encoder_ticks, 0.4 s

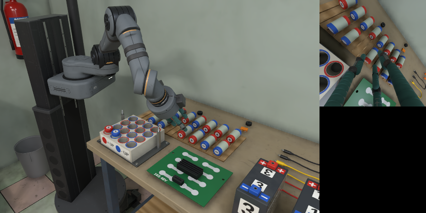R joints 0 41 46 91 18 79 -67, 594 -91 72, 20 61 -77, 27 72 64, 47. Torso joints 751. Base. Camera 816 -867 563, -33 82 -46, 93 37 0
2045,2513,2575,3081,2253,2943,1284,47,751,0,0,2048

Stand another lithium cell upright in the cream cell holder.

2043,2517,2597,3079,2279,2930,1254,47,751,0,0,2048
